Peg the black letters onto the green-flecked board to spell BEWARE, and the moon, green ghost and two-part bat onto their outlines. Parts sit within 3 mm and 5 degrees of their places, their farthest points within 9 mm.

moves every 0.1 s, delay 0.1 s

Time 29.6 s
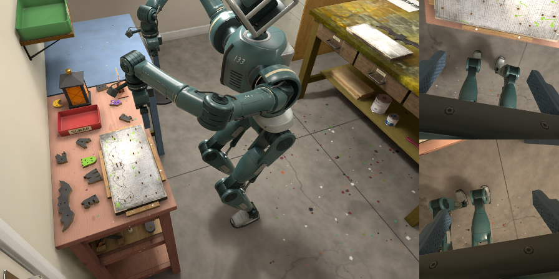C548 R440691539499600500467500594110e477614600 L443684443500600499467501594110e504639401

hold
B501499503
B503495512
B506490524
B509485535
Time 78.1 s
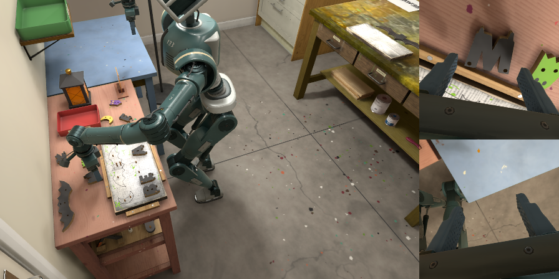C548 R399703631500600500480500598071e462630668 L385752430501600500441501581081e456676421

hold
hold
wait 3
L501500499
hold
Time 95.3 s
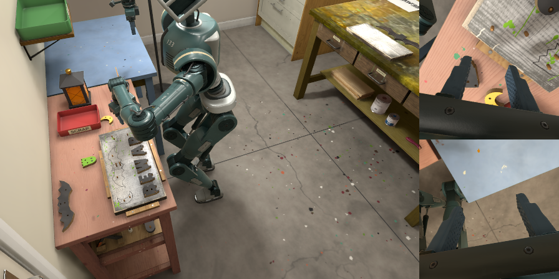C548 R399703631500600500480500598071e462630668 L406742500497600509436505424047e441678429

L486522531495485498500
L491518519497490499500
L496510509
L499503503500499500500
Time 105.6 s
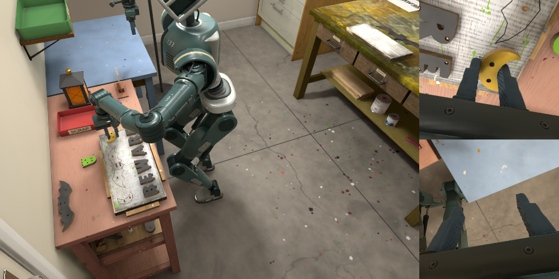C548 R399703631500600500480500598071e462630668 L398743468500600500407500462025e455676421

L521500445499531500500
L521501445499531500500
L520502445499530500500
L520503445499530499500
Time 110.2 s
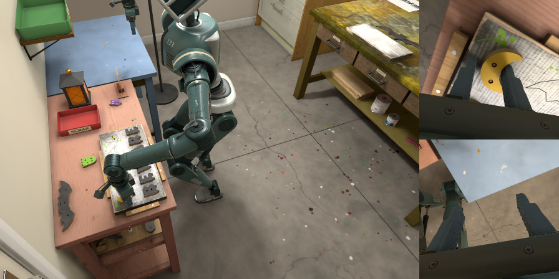C548 R399703631500600500480500598071e462630668 L424752399502600499440502580034e493676415

L497479502500500500524
L488478511500501501500
L477484523500503500500
L467488532500504500500
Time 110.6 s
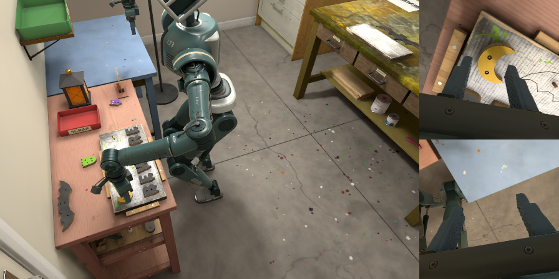C548 R399703631500600500480500598071e462630668 L422745401501600499441502580050e493676415

L462491537501505500500
L460494539501505500500
L459497540500505500500
L459499540500505501500
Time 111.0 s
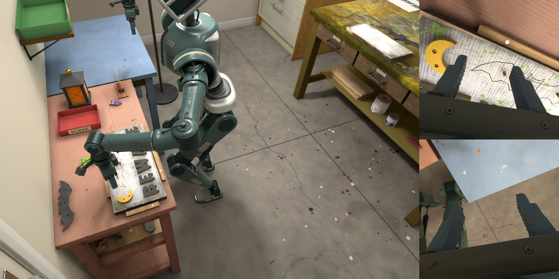C548 R399703631500600500480500598071e462630668 L408742413501600499446501584059e480677415

L459501540500505501500e459500509
L460507539501505501500
L460511538501505501500
L463518536500504500500
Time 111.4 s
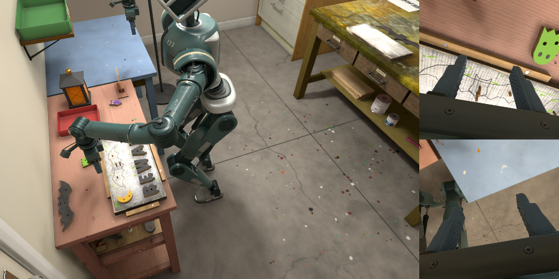C548 R399703631500600500480500598071e462630668 L388742433500600499453501588059e461678419

L468521532500503500500
L477519523500503501500
L485513514
L493507506
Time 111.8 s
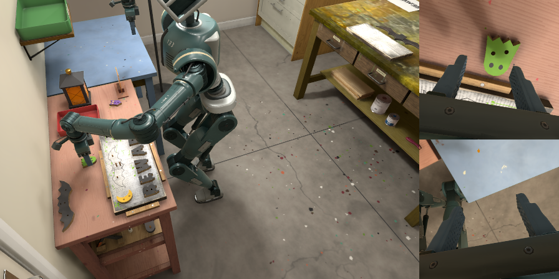C548 R399703631500600500480500598071e462630668 L374750446500600499458501591059e445682427

L498502502
hold
hold
hold
hold
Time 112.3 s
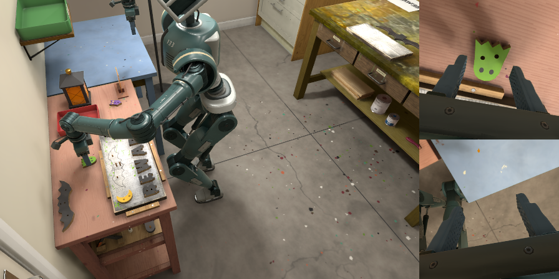C548 R399703631500600500480500598071e462630668 L373752448500600499458500591059e444683428

L500500499
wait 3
L500506499
L500511499
L500513500501500499500
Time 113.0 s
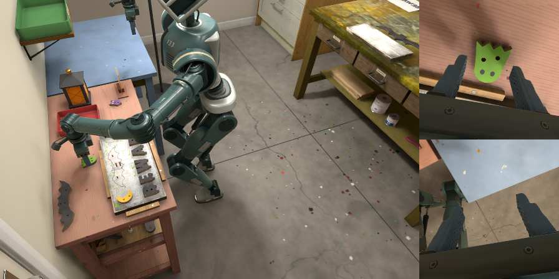C548 R399703631500600500480500598071e462630668 L373753447500600499458500591059e444683428

L500512500
L500507500
hold
hold
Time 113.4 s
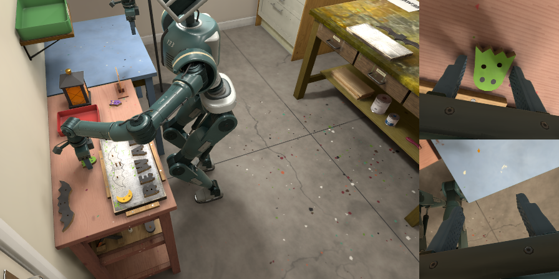C548 R399703631500600500480500598071e462630668 L373757447500600500458500591059e443685429

L500500500500501500460
L500500500500500500460
L500500500500500500460
L500500500500500500460
L500500500500500500460
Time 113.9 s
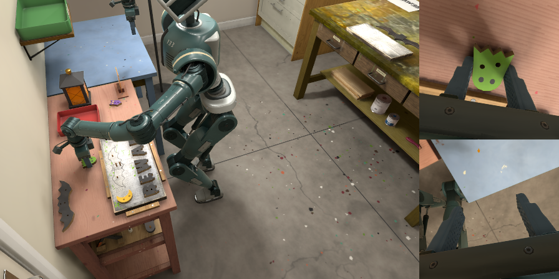C548 R399703631500600500480500598071e462630668 L373757447500600500458500591041e443685429

L500500500500500500490
L500500500500500500490
L500500500500500500490
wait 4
L500491500
L500482501500498500500
L503480504500487500500
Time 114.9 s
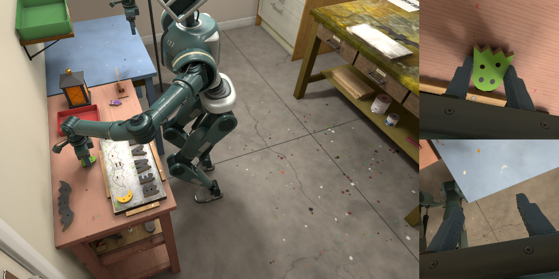C548 R399703631500600500480500598071e462630668 L373755448500600500458500591041e443684429

L506485508500475500500
L507488510500468500500
L507488511500465499500
L508489512500464499500e502493498
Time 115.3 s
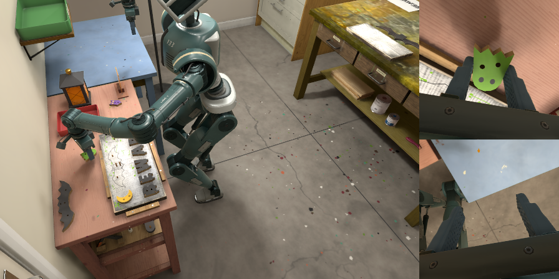C548 R399703631500600500480500598071e462630668 L375748451500600500427500569041e445682427

L508492512500464499500
L509494512500464499500
L508496512500464500500
L508497511499464500500
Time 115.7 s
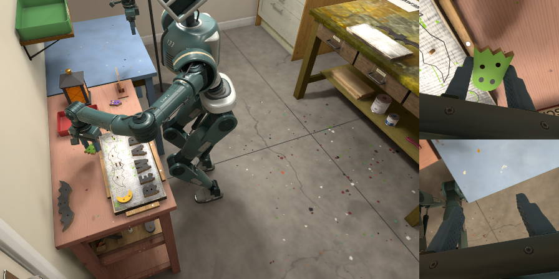C548 R399703631500600500480500598071e462630668 L379745456501600500402501521041e446680426

L508499512499464499500
L508500512500463499500
L508500512500463500500
L508500512500464500500
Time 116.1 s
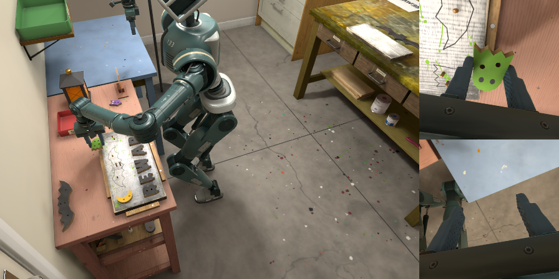C548 R399703631500600500480500598071e462630668 L382744461502600499406501467041e446680426

L508500512500464500500
L508500512499464500500e498497501
L507500512499464500500
L507500513500463500500
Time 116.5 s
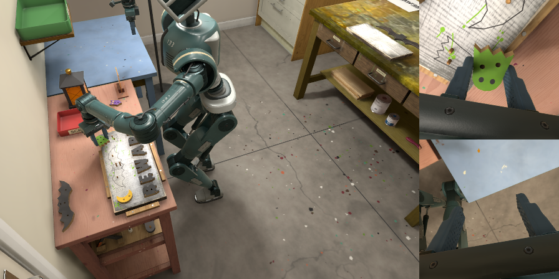C548 R399703631500600500480500598071e462630668 L385744467501600499436500423041e447680426

L508501513500463499500
L508500512500464499500
L508500512499464500500
L507501512499464500500
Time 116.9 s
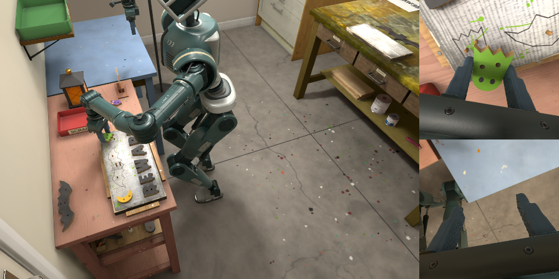C548 R399703631500600500480500598071e462630668 L389744472502600499486499401041e446681426

L507503512499465500500
L505507509500473500500
L504510506500482500500
L502507503500491500500
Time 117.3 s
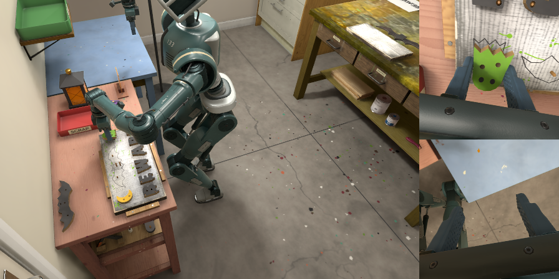C548 R399703631500600500480500598071e462630668 L391747476502600499530498405041e445683427

L500503501
hold
L500500500500500500500
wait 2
L500500499499500501500
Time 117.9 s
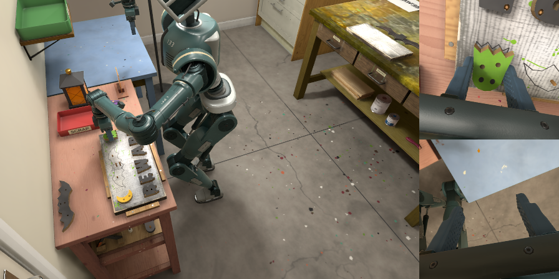C548 R399703631500600500480500598071e462630668 L392748477502600499535498406041e445684427

L500502499
L500504500
L500507500
L500510500
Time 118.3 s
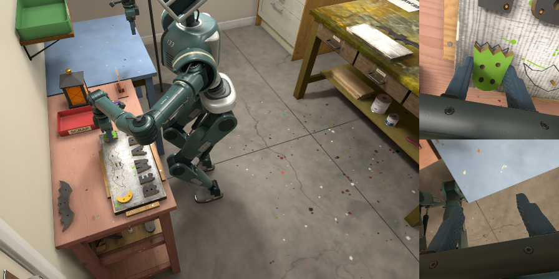C548 R399703631500600500480500598071e462630668 L392749477501600498535498406041e445684427

L501512500499499500500
L501514500
L501515500
L501516500
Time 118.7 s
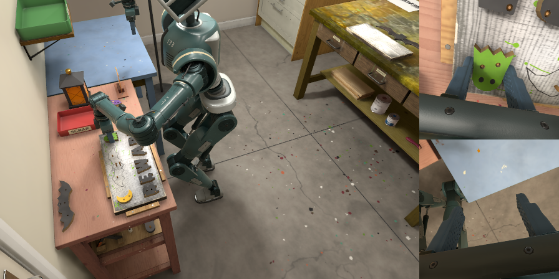C548 R399703631500600500480500598071e462630668 L392751477501600498536498407041e445685428

L501515500
L501510500
L501505500
L501503500
